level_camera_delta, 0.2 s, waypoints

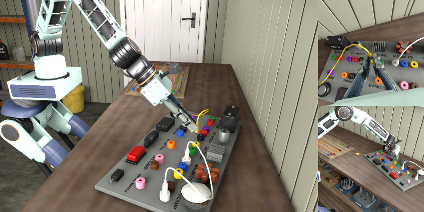R 98 347 656, 67 74 -6, -10 1 -99, 10. Base. Camera 446, 0 40 91, 100 0 0

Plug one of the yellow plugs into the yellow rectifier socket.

R500512502500500500490 B500500500
